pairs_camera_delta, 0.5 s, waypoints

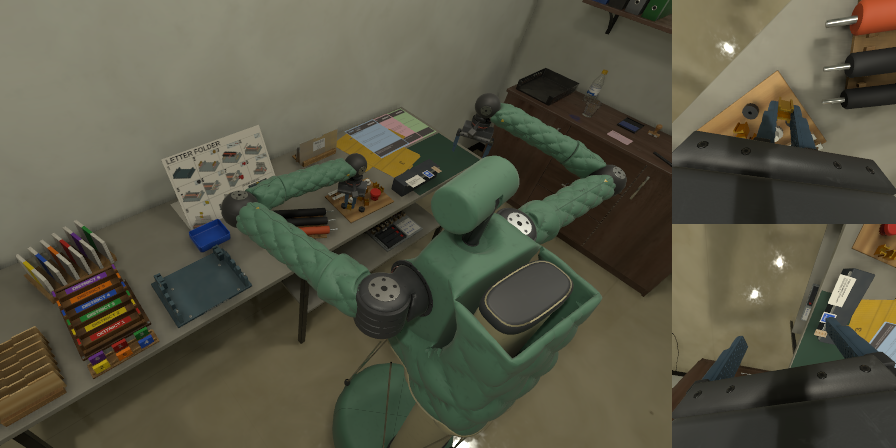R 530 -286 1641, -9 69 72, -92 -33 20, 110. L 57 -81 1714, -8 69 72, -98 -19 7, 18. Base. Camera 2052, 9 -68 -72

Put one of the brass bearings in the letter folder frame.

R: position x=-1 y=+0 z=-1 | L: position x=-96 y=+33 z=-95 rotation rx=+3.2 ry=-27.3 rz=-28.5 grip=-18 | base forward=+0 left=+0 turn_left=+0.0
